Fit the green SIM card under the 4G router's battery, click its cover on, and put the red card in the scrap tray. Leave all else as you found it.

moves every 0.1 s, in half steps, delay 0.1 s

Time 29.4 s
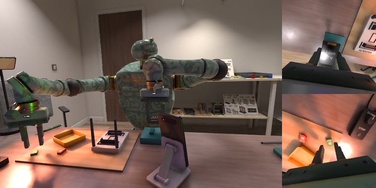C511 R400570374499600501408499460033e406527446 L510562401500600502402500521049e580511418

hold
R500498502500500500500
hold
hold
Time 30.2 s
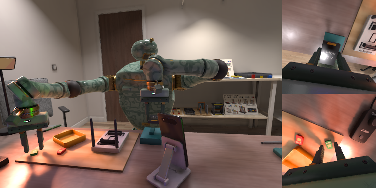C511 R399575374499600501409499458033e406529446 L510562401500600502402500521049e580511418

hold
hold
hold
R502498500500500500475
hold
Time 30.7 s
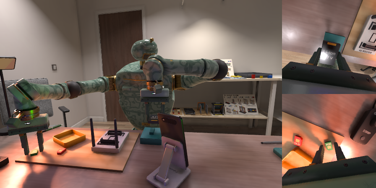C511 R399576374498600501409499458033e406530446 L510562401500600502402500521049e580511418

hold
hold
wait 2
R502472502500490500500
R507446507500478500500
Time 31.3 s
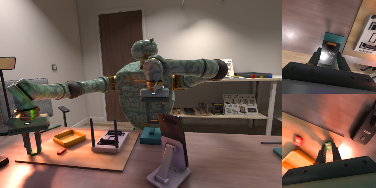C511 R400576374498600501409499458019e406530445 L510562401500600502402500521049e580511418

R534434517498454500500
R561438528500430500500
R576458536502416500500
R584478539500412500500
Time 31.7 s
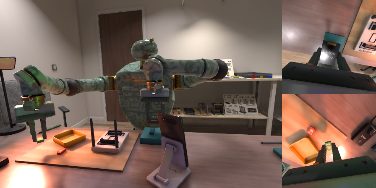C511 R406564377498600500428498431019e402527448 L510562401500600502402500521049e580511418

R582494539500410498500
R580498537502408498500
R581500531502408500500
R583500525502410500500e515506492
